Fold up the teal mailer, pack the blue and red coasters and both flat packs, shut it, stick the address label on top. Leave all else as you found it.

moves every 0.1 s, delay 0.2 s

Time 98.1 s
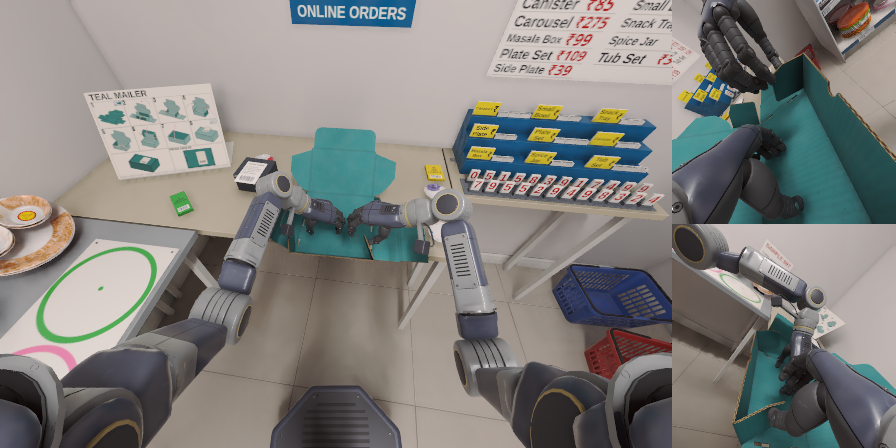C550 R518625346471595514412468535039t516521625i521575626m504575625r488575622l473578609e567624268 L490647367500599516400501492067t514494624i520412625m504413625r487411621l472409609e445613289 E500550

R493502485503517504500t500504500i500494500m500494500r500494500
R490506486503518504500t500504500i500494500m500494500r500494500l500495500
R489507487503517504500t500505500i500494500m500494500r500494500l500495500
R489507487503517504500t500504500i500494500m500494500r500494499l500495500
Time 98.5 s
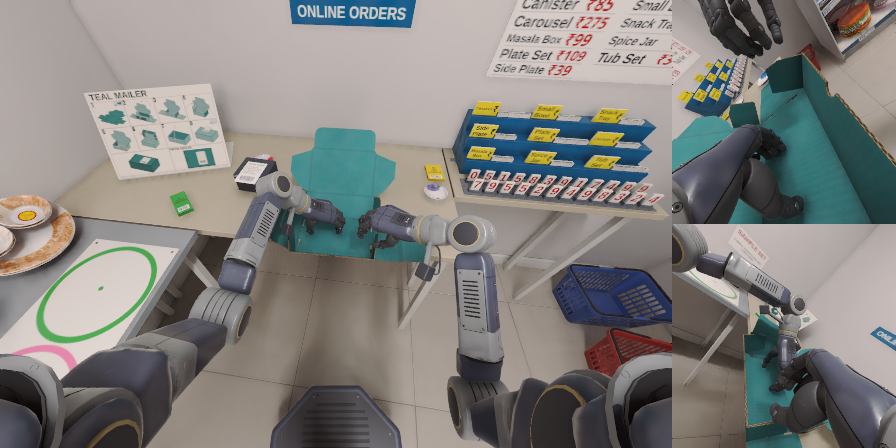C550 R520620338471591528425460552025t515527625i521567626m504568626r488567622l473572609e560629252 L490647367500599516400501492067t514494624i520412625m504413625r487411621l472409609e445613289 E500550

R489507487503517504500t500504500i500494500m500494500r500494499l500495500
R489507486503517504500t500505500i500494500m500494500r500494500l500495500
R490507487503518504500t500505500i500494500m500494500l500495500
R490507487503518505500t500505500i500494500m500494500r500495500l500495500e477482450
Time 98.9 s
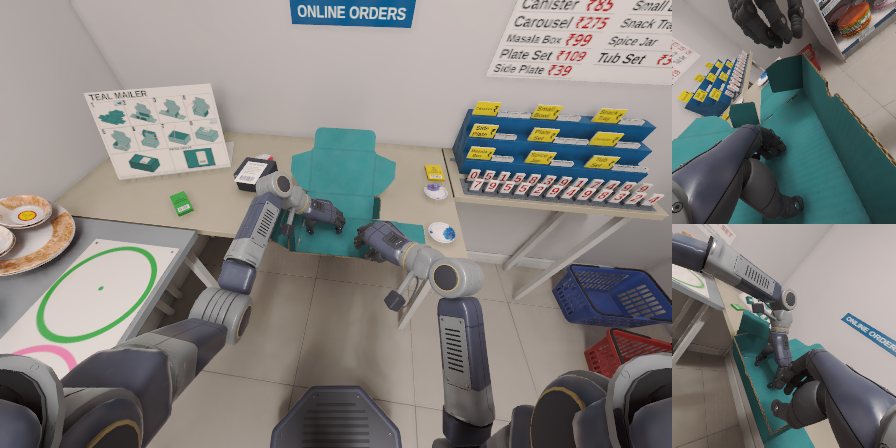C550 R516623332474588540444453568013t515532625i521559626m504560626r488559621l472566609e549630231 L490647367500599516400501492067t514494624i520412625m504413625r487411621l472409609e445613289 E500550

R490506488503516504500t500505500i500494500m500494500r500495500l500495500e476479455
R494503493502509502500t500505499m500496499l500495500
R498501499l500494500
Rt500509497i499494498m501497499l500495500
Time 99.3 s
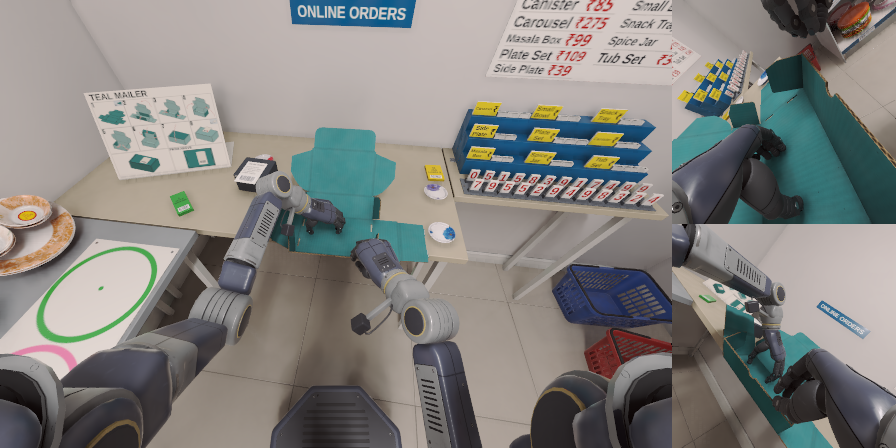C550 R512625326480584550467446578000t515538625i521552626m504552626r487553622l472559609e539622210 L490647367500599516400501492067t514494624i520412625m504413625r487411621l472409609e445613289 E500550

Rt502519492i498489495m501495497
Rt502522490i498487494m501494497
Rt502512496i499492497m500498499
Rt501502500i501496499m500500501
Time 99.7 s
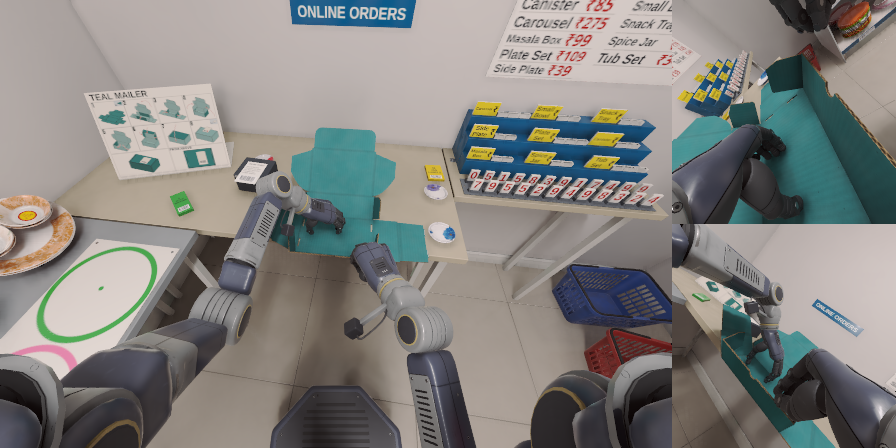C550 R511625325481584551469445578000t515542624i521551626m504549625r488551622l472553609e538621207 L490647367500599516400501492067t514494624i520411625m504413625r487411621l472409609e445613289 E500550

R500502502500501500500t501500500i501497499m499501500
hold
hold
Ri500498499m500499500
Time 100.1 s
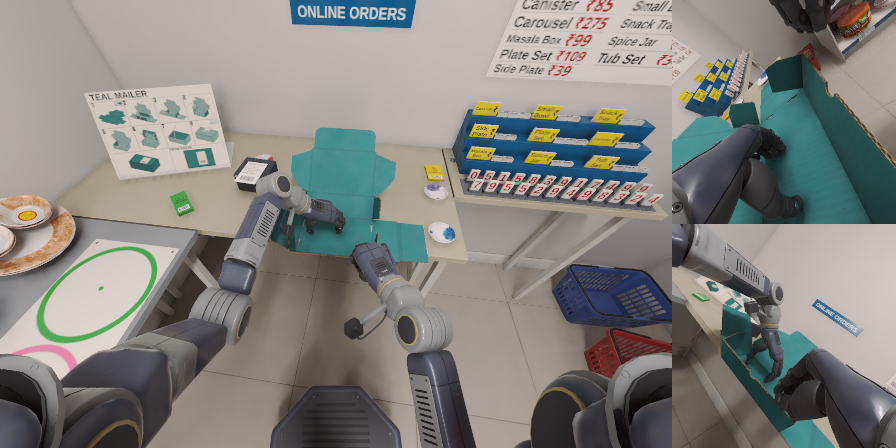C550 R511625325481584551469445578000t515542624i521551626m504549625r488551622l472553609e538621207 L490647367500599516400501492067t514494624i520411625m504413625r487411621l472409609e445613289 E500550

hold
R498508500500502500500
R496520495501505501500
R496528495501505502500
R498529502
